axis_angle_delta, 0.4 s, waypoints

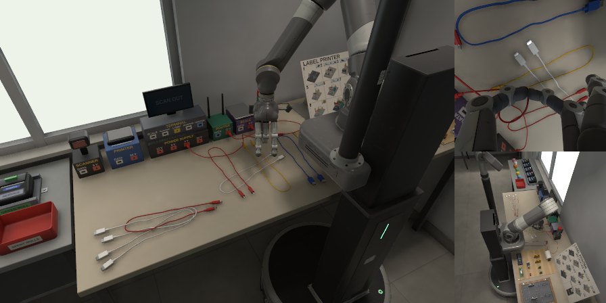R 332 188 87, -14 7 -99, -90 42 16, 0, tips 0 -16 162, 30 111 168, 0 4 160, -30 112 168. Base. Camera -502 703 816, 72 -30 -63, -40 -91 -2

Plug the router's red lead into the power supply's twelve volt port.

position: -3.7 4.7 -0.3; rotation: -0.05 -0.04 1.00 10.5; thumb: 0.0 0.7 -0.5; index: 0.0 0.0 0.0; middle: 0.0 -0.3 -0.2; ring: 0.0 0.5 -0.4
